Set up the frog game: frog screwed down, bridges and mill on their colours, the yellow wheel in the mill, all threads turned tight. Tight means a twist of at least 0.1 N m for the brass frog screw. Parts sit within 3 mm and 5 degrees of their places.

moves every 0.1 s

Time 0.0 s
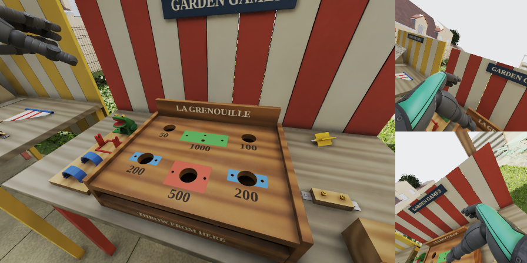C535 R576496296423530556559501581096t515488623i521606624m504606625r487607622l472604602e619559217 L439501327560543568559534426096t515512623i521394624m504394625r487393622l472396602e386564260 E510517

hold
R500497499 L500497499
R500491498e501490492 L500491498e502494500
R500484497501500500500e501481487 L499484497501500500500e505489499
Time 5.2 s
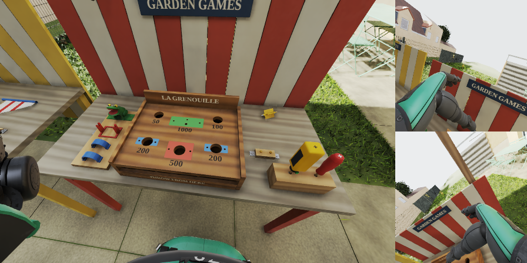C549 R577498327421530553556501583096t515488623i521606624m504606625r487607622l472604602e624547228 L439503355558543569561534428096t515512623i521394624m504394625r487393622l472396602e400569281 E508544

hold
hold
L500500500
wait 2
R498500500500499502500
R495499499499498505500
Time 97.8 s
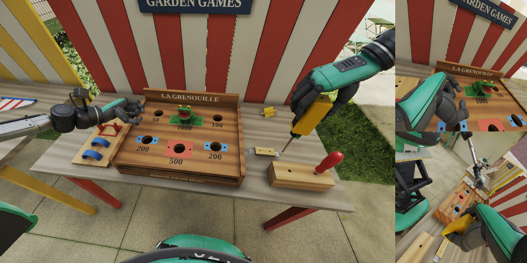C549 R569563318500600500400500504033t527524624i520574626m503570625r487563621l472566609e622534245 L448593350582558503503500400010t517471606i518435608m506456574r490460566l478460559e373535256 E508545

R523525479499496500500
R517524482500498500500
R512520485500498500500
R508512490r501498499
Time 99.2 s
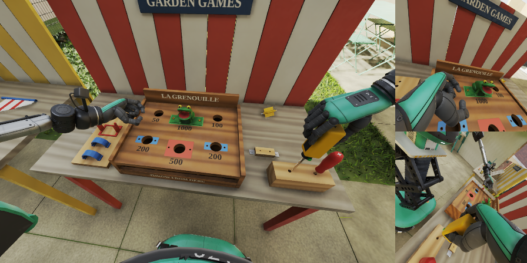C549 R578576310499600500400499498033t527524624i520574626m503570625r487563621l472566609e625535234 L448594350582558503503500400010t517471606i518435608m506456574r490460566l478460559e373535256 E508545

R500503502
R500504502
R500504501
R500504501
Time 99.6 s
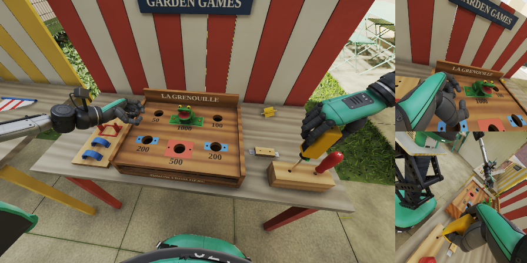C549 R578578311499600500400499498033t527524624i520574626m503570625r487563621l472566609e625536235 L448594350582558503503500400010t517471606i518435608m506456574r490460566l478460559e373535256 E508545

R500504500
R500504500
R500504499
R499504499
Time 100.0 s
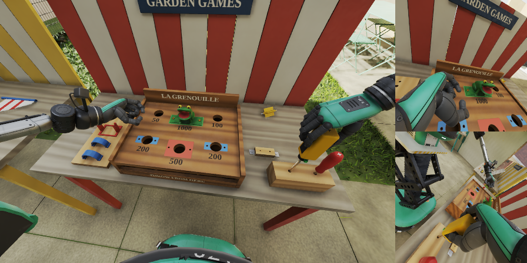C549 R578580311499600500400499499033t527524624i520574626m503570625r487563621l472566609e625536235 L448594350582558503503500400010t517471606i518435608m506456574r490460566l478460559e373535256 E508545

R499504499
R500502500
R500500500
hold
hold
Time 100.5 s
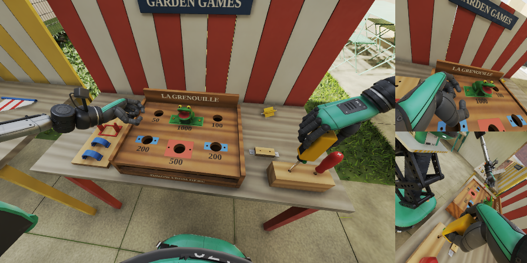C549 R578582311499600500400499498033t527524624i520574626m503570625r487563621l472566609e625537235 L448594350582558503503500400010t517471606i518435608m506456574r490460566l478460559e373535256 E508545

R500507499
R499516498501500499500
R499521498t495540483r501498500
R499521498501500499500
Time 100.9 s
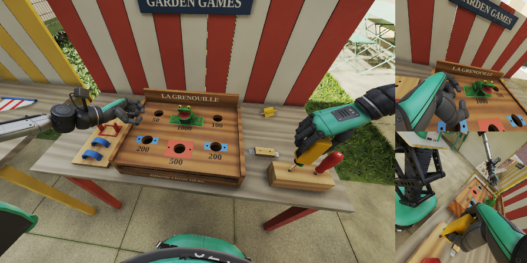C549 R578588310500600501400500499033t527524624i520574626m503570625r487563621l472566609e625538234 L448594350582558503503500400010t517471606i518435608m506456574r490460566l478460559e373535256 E508545

R499519498
R499516498501500499500r500499500
R499509498
hold
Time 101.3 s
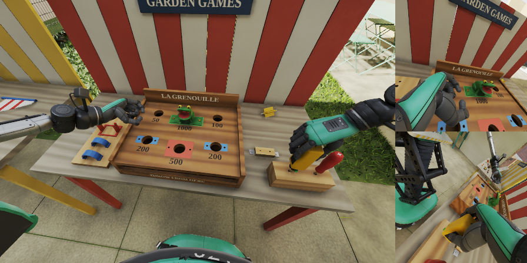C549 R578595310501600502400501498033t526524624i520574626m503570625r486563622l472566609e625539234 L448594350582558503503500400010t517471606i518435608m506456574r490460566l478460559e373535256 E508545

hold
hold
R500499500t497522494i501485497m501493498r501500500
Rt501500500i500499500m500499500r500499500
Rt500499500i500501500m500501500r500501500l500501500
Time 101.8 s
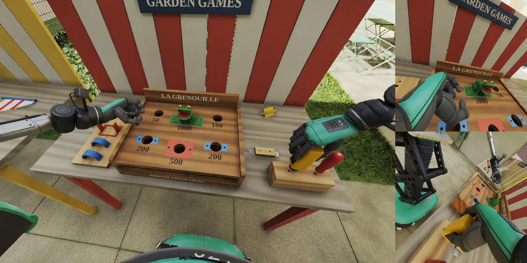C549 R578595310501600502400501498036t527521624i521574626m503571626r487563622l472566609e625539234 L448594350582558503503500400010t517471606i518435608m506456574r490460566l478460559e373535256 E508545

R500499499t500499500i499502500m500502500r500502500l500502500
Rt499500500i499502500m500503500r500503500l500503500
Rt499499500i500503500m500503500r500504500l500504500
Rt495492500i500507500m500507500r500514500l500513500
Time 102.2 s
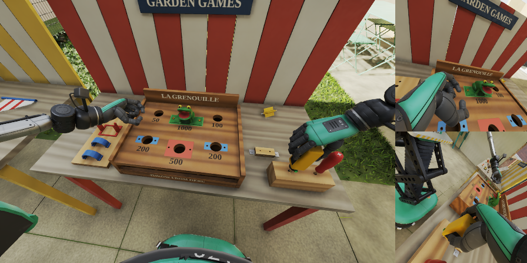C549 R578595310501600502400501498041t526520624i520577626m503574626r486567622l472570609e625539234 L448594350582558503503500400010t517471606i518435608m506456574r490460566l478460559e373535256 E508545

Rt492490500i501508499m501509499r501513500l501513500
Rt492493500i501504499m501506499r501513500
Rt494497500i501500499r501506500l500506500
Rt496500500i500498500
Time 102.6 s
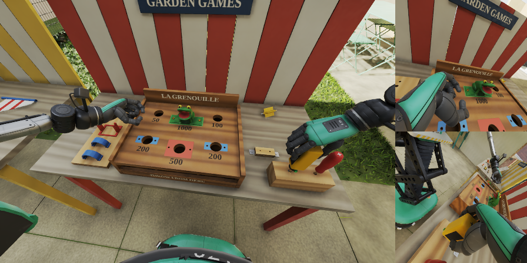C549 R578595310501600502400501498055t518512624i521582625m504581625r487582622l473583609e625539234 L448594350582558503503500400010t517471606i518435608m506456574r490460566l478460559e373535256 E508545

hold
R500493500t498495500i500504500m500505500r500505500l500505500
R500481500t499495500i500505500
R500470500
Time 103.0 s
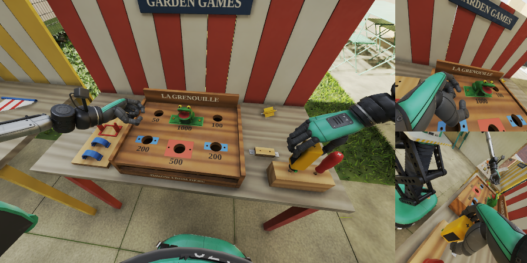C549 R578590310501600502400501498063t515508624i521586625m504586625r487586622l472589609e625538233 L448594350582558503503500400010t517471606i518435608m506456574r490460566l478460559e373535256 E508545

R500464500
R499463502500500501500t500506500i500495500m500495500r500495500l500497500
R499466504500501501500r500495500e500493504
R499476506498506503500i500495500r500495500l500497500e500493504
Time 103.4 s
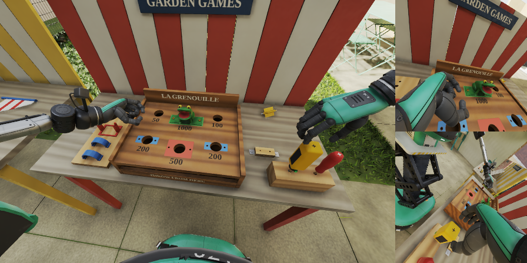C549 R578575311500600502400500500055t515512624i521582625m504582625r487582622l473586609e625535234 L448594350582558503503500400010t517471606i518435608m506456574r490460566l478460559e373535256 E508545

R498488507496512505500t500506500m500499500l500497500
R498497509496515507500t500515498i500493499m500497499l500497500
R499500510496516508500t500503500i500497500m500499500
R499501511495517508500t500496500i500501500
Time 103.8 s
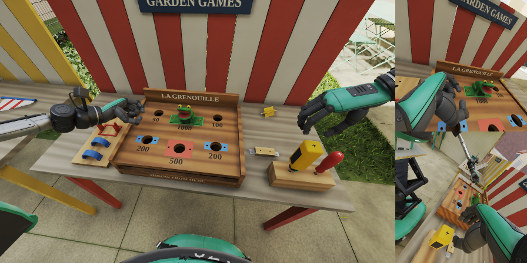C549 R576573315489599496403490523043t515521624i521577625m504580625r488581622l473583609e625535234 L448593350582558503503500400010t517471606i518435608m506456574r490460566l478460559e373535256 E508545

R498502511495517507500
R497502511496517507500
R497502511496517508500
R498502511496517508500
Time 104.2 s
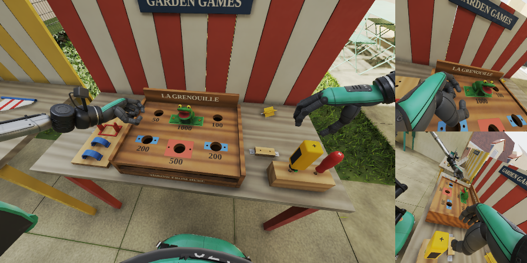C549 R575574319477597494414482547052t515514624i521580625m504580625r488581622l473583609e625535233 L448593350582558503503500400010t517471606i518435608m506456574r490460566l478460559e373535256 E508545

R498503511495517507500
R498503511495517507500
R498502511496517508500
R498502511496517508500
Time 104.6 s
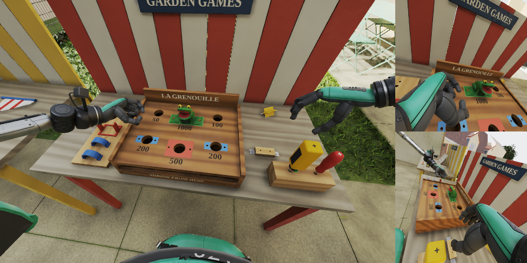C549 R573575324464593494431478569052t515514624i521581625m504580625r488581622l473583609e625536231 L448593350582558503503500400010t517471606i518435608m506456574r490460566l478460559e373535256 E508545

R497502510496516507500
R497502510496516507500
R497503510496517507500
R498503510495517507500
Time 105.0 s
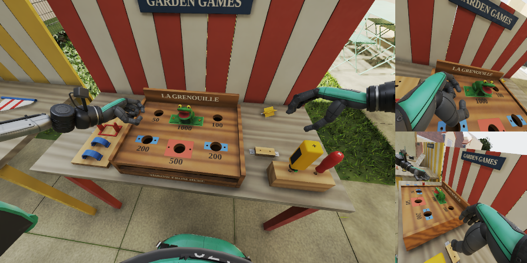C549 R571576329453588498453477585052t515514624i521581625m504580625r488581622l473583609e626536229 L448593350582558503503500400010t517471606i518435608m506456574r490460566l478460559e373535256 E508545

R498502510495517508500
R497502511496517508500
R497502510496517507500
R497503510496517507500
